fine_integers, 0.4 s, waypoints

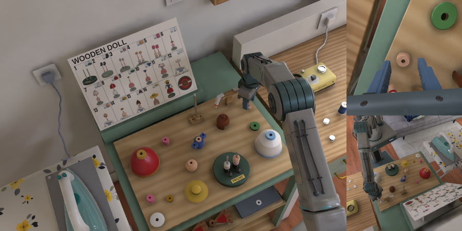R 620 -297 51, -1 1 -100, -30 95 1, 42. Camera 71 355 1201, 50 -28 -82, -60 -79 -10
62035,-29702,5079,4796,-30926,-115,4192

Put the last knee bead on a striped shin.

62004,-29801,2712,4805,-31000,-71,4192
